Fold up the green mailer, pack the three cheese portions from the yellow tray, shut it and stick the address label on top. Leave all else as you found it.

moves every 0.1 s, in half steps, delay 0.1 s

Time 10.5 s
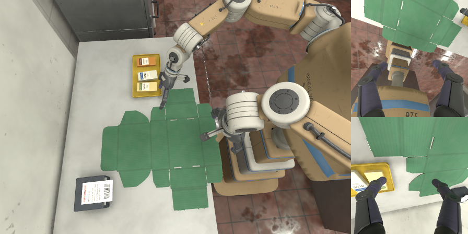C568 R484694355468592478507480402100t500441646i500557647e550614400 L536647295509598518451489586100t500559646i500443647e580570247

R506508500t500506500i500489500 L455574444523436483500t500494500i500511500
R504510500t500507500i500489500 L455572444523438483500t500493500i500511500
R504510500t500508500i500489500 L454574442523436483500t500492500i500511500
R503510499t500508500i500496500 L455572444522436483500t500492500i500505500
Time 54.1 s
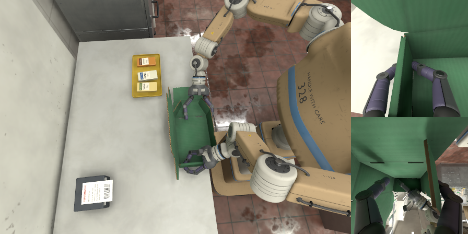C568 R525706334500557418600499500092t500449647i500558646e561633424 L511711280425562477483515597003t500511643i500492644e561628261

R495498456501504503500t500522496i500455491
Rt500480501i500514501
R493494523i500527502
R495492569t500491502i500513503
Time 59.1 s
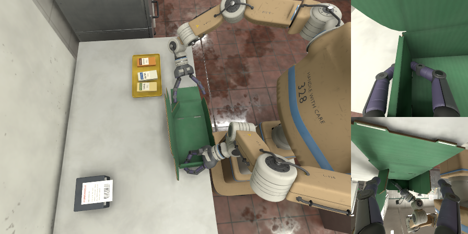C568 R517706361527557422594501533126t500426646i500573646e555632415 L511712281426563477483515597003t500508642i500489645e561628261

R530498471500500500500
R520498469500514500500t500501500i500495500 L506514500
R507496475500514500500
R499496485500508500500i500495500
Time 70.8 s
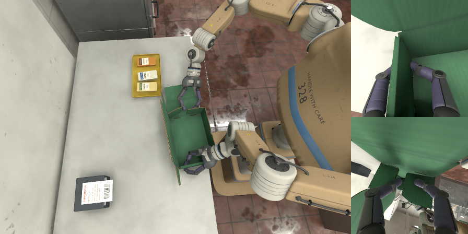C568 R516703345490559420596527509028t500475644i500519644e564632429 L511712280426562476481516597003t500508642i500489645e561628262

Rt500492502
Rt500492502i500502501
R493496502501502498500t500491502
R473490520501512485500t500491502
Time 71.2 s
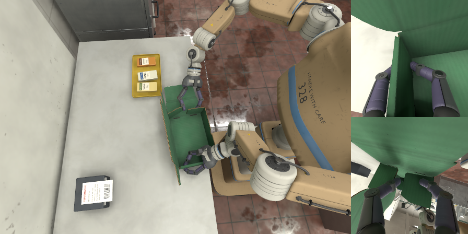C568 R516703345490559420596527509040t500473645i500530646e564632429 L511712280426562476481516597003t500508642i500489645e561628262

R453486534502522473500t500491501
R440490529502530467500t500491501
R439498513502532467500t500494501
R436504506501534470500t500498500
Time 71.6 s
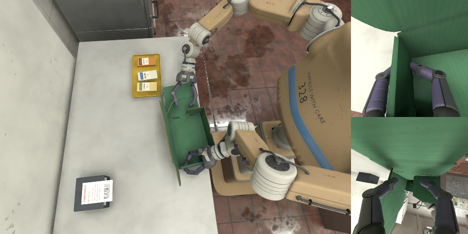C568 R508702351489562422599511495049t500465647i500531647e562631427 L511712280426562475481516597003t500508642i500489645e561628262

R438510500501532475500
R449518493501524485500t500502500
R465526491501514496500t500502500
R481530493500506500500t500503500
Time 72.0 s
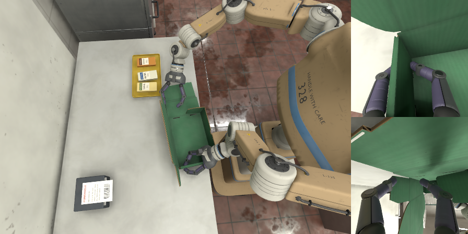C568 R494705351484564425596493474051t500463647i500531647e557634418 L511712280426562476481515597003t500508642i500489645e561628262

R493530497t500503500
R499530497t500503499
R505526498502502501500
R516514502t500502499
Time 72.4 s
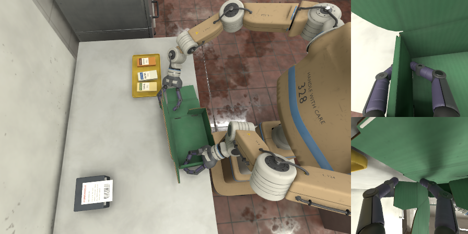C568 R492712350483564425596492472047t500467647i500531647e556639412 L511712280426562476481516597003t500508642i500489645e561628262

R528504504
R536502505
R536502505500500500500i500500499
R539502504
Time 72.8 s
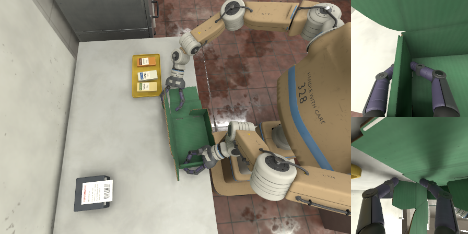C568 R495713351481564426595493470047t500467646i500530647e558639417 L511712280426562476482516597002t500508642i500489645e561628262

R540502502t500504500
R540502502i500503501
R540502502t500505500
R540502502i500504501
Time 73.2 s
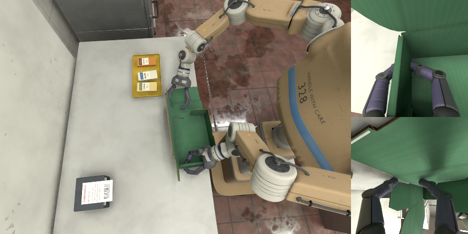C568 R501713353481564426595494470046t500466646i500528645e562639424 L511712280425562477482515597002t500508642i500489645e561628262

R540502500t500506499
R540502500t500507499
R539502498t500508499
R531502497t500510499
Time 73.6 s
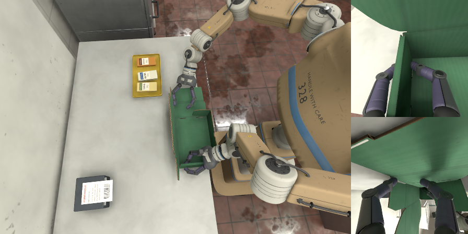C568 R508713354480564426595494470051t500464647i500531646e566639430 L511712281425563479484514598002t500509642i500490645e561628260

R519500494
R509486493500496494500t500513498
R506470496498492493500t500506498i500506500
R510460508493484495500
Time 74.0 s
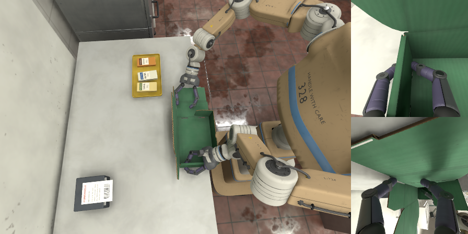C568 R511713355480564426595494469052t500463647i500532646e567638432 L512712281425563481486513598002t500509642i500491645e561627259

R523464524490478498500
R546476543490478503500t500506498
R566484557491478507500
R574492558490482509500t500496501
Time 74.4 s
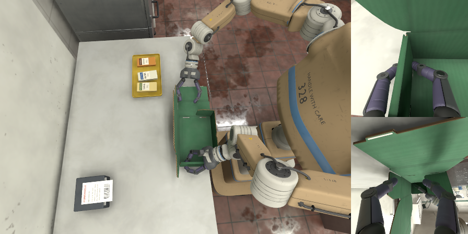C568 R516707360491561421598490482054t500467645i500538646e569635435 L512712281425563482486512598002t500511642i500492645e561627260

R578496553490484509500t500494501
R579496551491486512500t500494501e554486544
R580498554491486512500
R578498553491488514500
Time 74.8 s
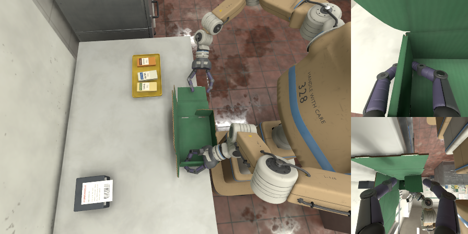C568 R532706372496555417600497494058t500463646i500538646e581632445 L512712281425563480485514598002t500511642i500492645e561627260

R570498546491490512500
R544498525495492507500
R517498506497496501500
hold
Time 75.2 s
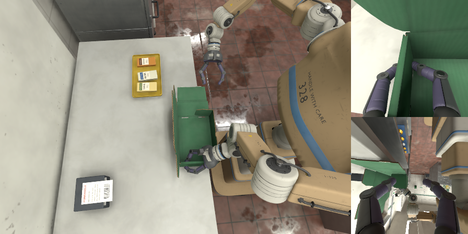C568 R546706382498550414600505501059t500462646i500538646e592630451 L512712281425563479485514598002t500511642i500492645e561627260

hold
hold
R460492481506502496500t500501500i500499500
R421488466511504493500t500507500i500489499
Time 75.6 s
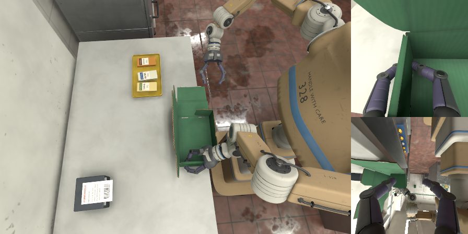C568 R545706382499550414600504501059t500462646i500538646e592631451 L512712281425563479485514598002t500511642i500492645e561627261

R402488454513506494500t500503500i500497500
R407490456511510493500t500510499i500486498
R414494457510514495500t500498500i500503500
R419496459509516499500
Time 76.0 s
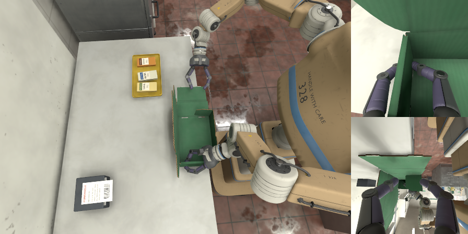C568 R525704373497557418600499496043t500469645i500529646e578631443 L512712281425563479485514598002t500511642i500492645e561627261

R424500458508516501500i500507501
R427500455508514501500
R440500456
R455500460502500501500
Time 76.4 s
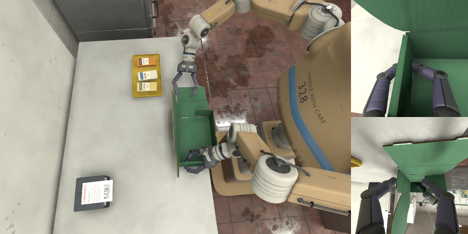C568 R509705364490561422599499486054t500464646i500535646e568633434 L512712281425563479484514598002t500511642i500492645e561627261

R480502462502488501500
R500502461501480503500
R522500465499478502500
R539500472500482500500
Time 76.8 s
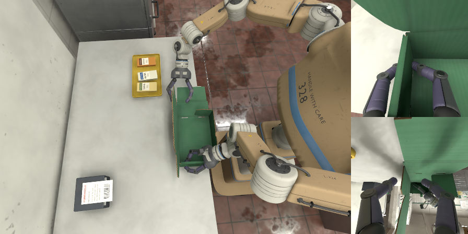C568 R506706356497562421600500496054t500464646i500535646e560634423 L512712281425563479484514598002t500511642i500492645e561627261

R549498482
R556496487500496500500
R556494483e520494533
R549492472t500501500e515492523
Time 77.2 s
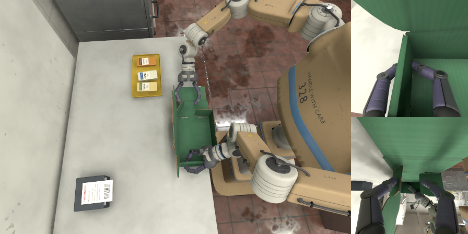C568 R516706353502562421600500503054t500464646i500535646e562633426 L512712281425563479484514598002t500511642i500492645e561628261

R542494458
R530496449
R516498442
R504498439
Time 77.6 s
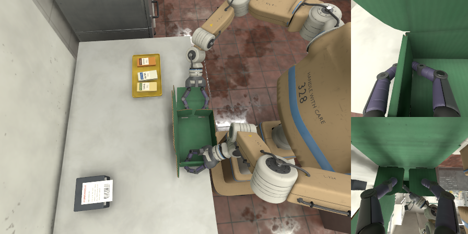C568 R523705345502562421600500503054t500464646i500535646e564633429 L512712281425563479484514598002t500511642i500492645e561628261

R491498439
R483498444
R486498463
hold
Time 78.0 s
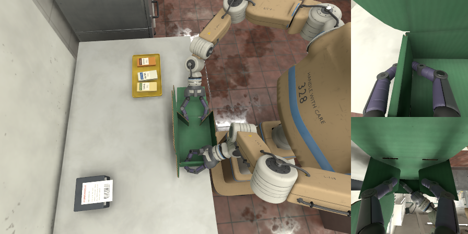C568 R521705333503561421600500503053t500465646i500535646e559635421 L512712281425563479484514598002t500511642i500492645e561628261

R510496519
R521496551t500500501
R522496571
R517494579498500499500t500496500i500503500
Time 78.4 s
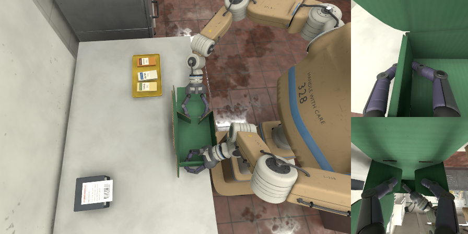C568 R523705337502561421600500503053t500465646i500535646e561635424 L512712281425563479484514598002t500511642i500492645e561628261

R514494582496500500500
R514496587494500500500
R525498593491498501500
R537500593491498501500
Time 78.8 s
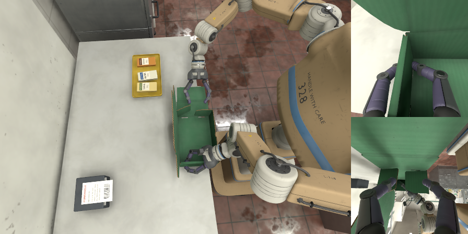C568 R526704357502558419600500502059t500461646i500537646e569633435 L512712281425563479484514598002t500511642i500492645e561628261

R553502593492500503500
R561502587492500503500
R566504579490498505500
R569506567490498505500
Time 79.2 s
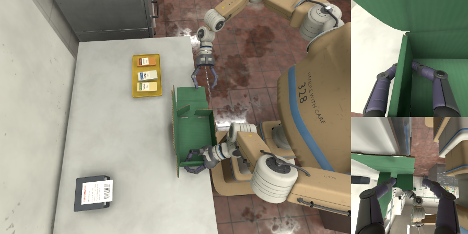C568 R537705377500553415600503502059t500461646i500537646e583632446 L512712281425563479484514598002t500511642i500492645e561628261

R547504539
hold
hold
R500498496500500500500
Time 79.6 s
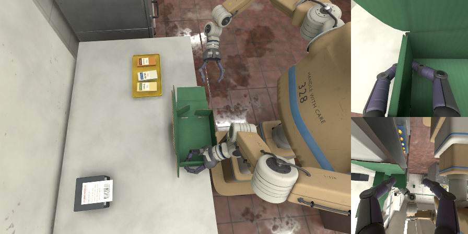C568 R545706384500550413600505503059t500461646i500537646e591631451 L512712281425563479484514598002t500511642i500492645e561628260

hold
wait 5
R500496500
hold
R501498498
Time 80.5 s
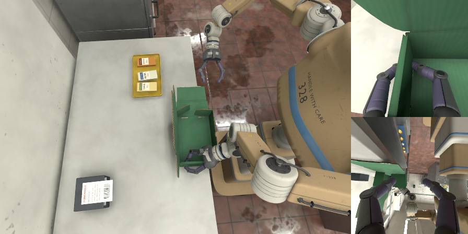C568 R545706384500550413600505503059t500461646i500537646e591631451 L512712281425563479484514598002t500511642i500492645e561628261

hold
R497498492t500494500i500506500
R468494473505500498500t500487500i500514500e468496483
R437492451508500495500e440498467
R424490430509500493500
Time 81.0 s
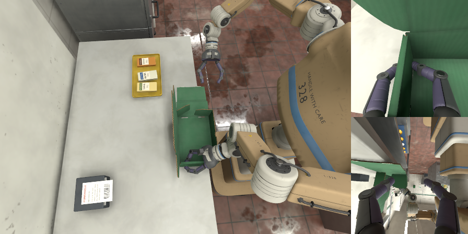C568 R542706383500551414600504503070t500456646i500543647e588631450 L512712281425563479484514598002t500511642i500492645e561628260

R431492422508500495500i500503500
R442494420508500497500
R454498418
R467500417504502501500
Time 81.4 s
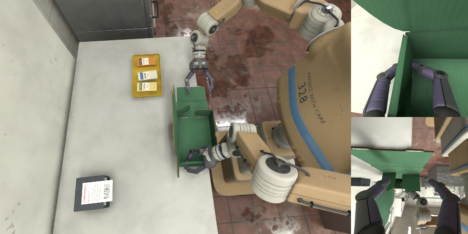C568 R527705367503556417600500504086t500449646i500551647e573632439 L512712281425563479484514598002t500511642i500492645e561628261

R478500417504502501500
R487500422
R493500429
R499498435
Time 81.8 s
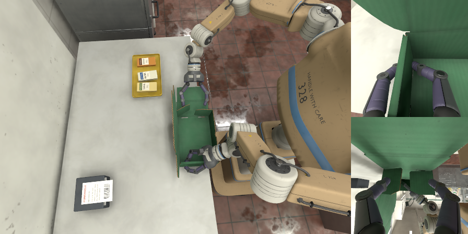C568 R522706350503557418600499503086t500448646i500551647e565635430 L512712281425563479484514598002t500511642i500492645e561628261

R502498439
R504498439
R504500439
R503500441
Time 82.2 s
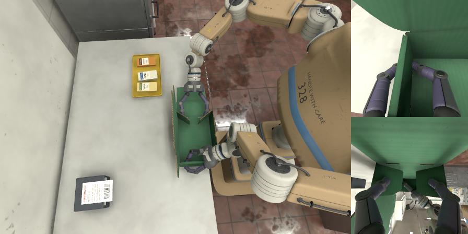C568 R521706338502557418600500503086t500448646i500551647e562637424 L512712281425563479484514598002t500511642i500492645e561628261

R503500448
R502500460i500501500
hold
R501496530e504488517
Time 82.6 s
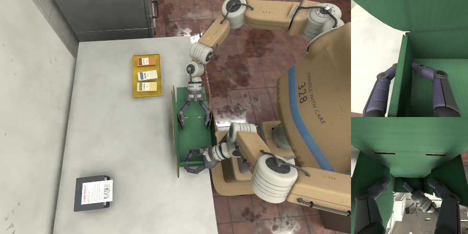C568 R521706327503557418600500503085t500449646i500550647e559639418 L512712281425563479484514598002t500511642i500492645e561628261

R502494578t500504500i500496500
R504490602499500504500t500513500i500482499
R508488603497500507500t500526497i500463494
R516488600494498511500t500535492i500452485
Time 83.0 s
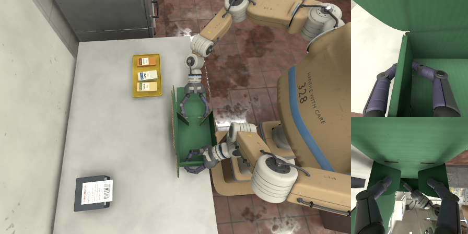C568 R522705340502557418600501503075t500454646i500545647e563636426 L512712281425563479484514598002t500511642i500492645e561628261

R523492598494498511500t500533489i500457482
R534496596493500506500t500487503i500520505
R539498583
R526498544
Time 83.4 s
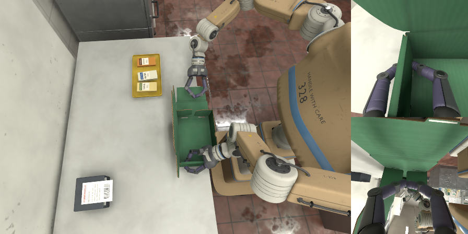C568 R526704362498554416600508502001t500485640i500503636e574634439 L512712281425563479484514598002t500511642i500492645e561628261

R509498510
hold
R501498498500500500500 L501498498500500500500
R503496499
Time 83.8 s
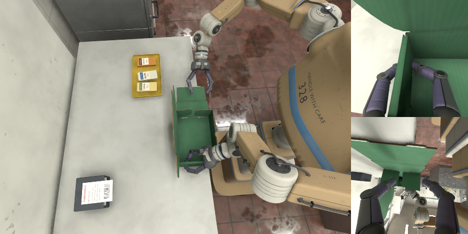C568 R529704368498553415600508502058t500462646i500536647e578633443 L512712281425563479484514598002t500511642i500492645e561628261

Ri500501500 L501500498
hold
hold
R530500533498498499500 L504508495499498502500
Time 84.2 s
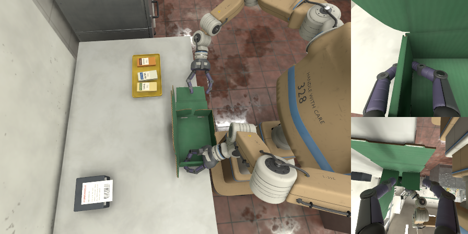C568 R529704368498553415600508502059t500461646i500537647e578633443 L511712281425563479485514598003t500511643i500492645e561627261

R555504568496498499500 L504514495499496502500
R573508577494498498500 L504514495
R572510564495498496500
R544504536
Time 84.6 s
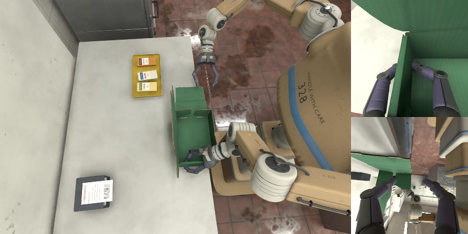C568 R539705380499551414600507503059t500461646i500538647e587631449 L511712281425563478483514598002t500511642i500492645e561628261

R517500511 L504514495499498502500
R503498499
hold
hold
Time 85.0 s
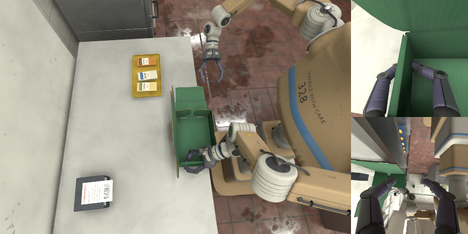C568 R544706384500550413600506503060t500461646i500538647e591631451 L511712281425563478484514598002t500511642i500492645e561628261

hold
R500520517493498502500
R499544532487498506500
R502556524490498505500
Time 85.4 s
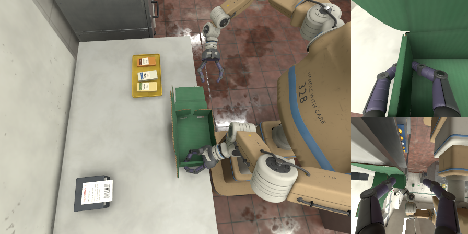C568 R544709387501547412600506504060t500461646i500538647e590632450 L511712281425563478484514598002t500511642i500492645e561628261

R502556505
R503540482499500502500
R503524465
R504510455504500501500
